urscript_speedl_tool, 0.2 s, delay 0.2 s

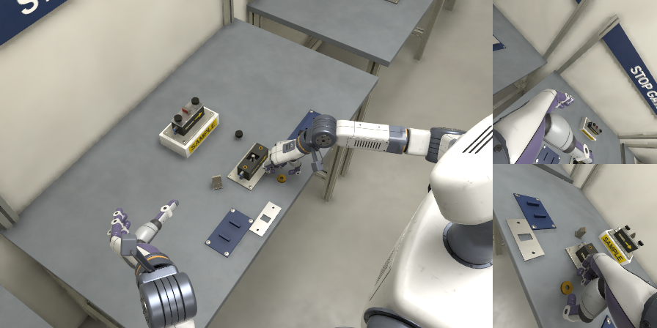R 105 1148 776, 0 100 0, -100 0 6, 23, tips 17 21 107, 17 73 107, 6 43 74, -10 40 66, -21 39 60. L -191 732 413, 15 25 96, 92 -39 -4, 96, tips 15 12 123, 21 -106 124, 4 -106 125, -13 -107 122, -28 -104 102. Camera 1175, 0 82 58, 100 0 0

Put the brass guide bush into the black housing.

speedl(in_tool([-0.002, -0.004, 0.060, 0.00, 0.00, 0.00]), a=5) # right
rq_move(194) # right
set_thumb([0.000, 0.000, 0.000]) # right
set_index([0.000, 0.000, 0.000]) # right
set_middle([0.000, 0.000, 0.000]) # right
set_ring([0.000, 0.000, 0.000]) # right
set_little([0.000, 0.000, 0.000]) # right
speedl(in_tool([0.000, 0.000, 0.000, 0.00, 0.00, 0.00]), a=5) # left
rq_move(0) # left
set_thumb([0.000, 0.000, 0.000]) # left
set_index([0.000, 0.000, 0.000]) # left
set_middle([0.000, 0.000, 0.000]) # left
set_ring([0.000, 0.000, 0.000]) # left
set_little([0.000, 0.000, 0.000]) # left
